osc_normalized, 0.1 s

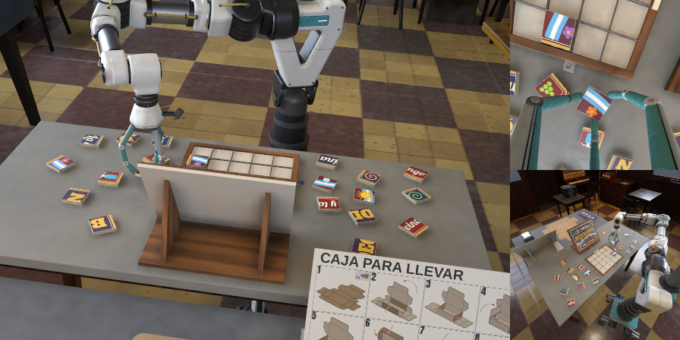R 378 -544 35, 0 0 -100, 81 -59 0, 57, tips 0 -33 198, 31 17 199, -32 17 199. Base. Camera 1759 -685 936, -80 26 -54, 27 96 6

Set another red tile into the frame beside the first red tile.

[-0.014, 0.092, 0.037, 0.000, -0.001, -0.159, 0.52, 0.000, 0.000, 0.000, 0.000, 0.000, 0.000, 0.000, 0.000, 0.000, 0.000, 0.000, 0.000]
